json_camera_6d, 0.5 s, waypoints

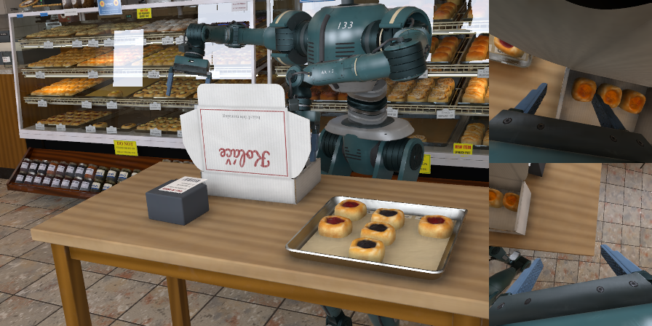R -189 -223 1862, -17 98 -7, -98 -16 10, 110. L 137 -19 1522, -5 100 7, -89 -8 45, 86. Base. Camera 559, -8 -95 -29
{"right": {"position": [-0.189, -0.223, 1.862], "rotation": [-0.082, -0.087, -0.993, -0.983, -0.160, 0.096], "gripper": 0.110}, "left": {"position": [0.137, -0.019, 1.522], "rotation": [-0.453, 0.037, -0.891, -0.890, -0.077, 0.450], "gripper": 0.086}, "base": [0.000, 0.000, 0.000]}

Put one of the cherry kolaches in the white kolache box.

{"right": {"position": [-0.189, -0.223, 1.862], "rotation": [-0.083, -0.086, -0.993, -0.982, -0.160, 0.096], "gripper": 0.110}, "left": {"position": [0.235, 0.001, 1.465], "rotation": [-0.454, 0.039, -0.890, -0.890, -0.074, 0.450], "gripper": 0.086}, "base": [0.000, 0.000, 0.000]}
